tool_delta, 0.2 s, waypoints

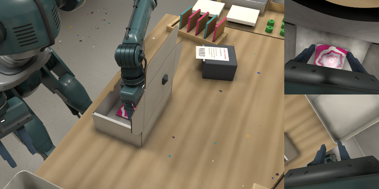R -271 518 321, 21 95 -21, -70 0 -71, 36. L -4 643 561, 16 98 -8, -44 0 -90, 97. Base. Camera 660, 0 71 70, 100 0 0

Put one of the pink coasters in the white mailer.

R500500500 L500500500500500500512 B500500500
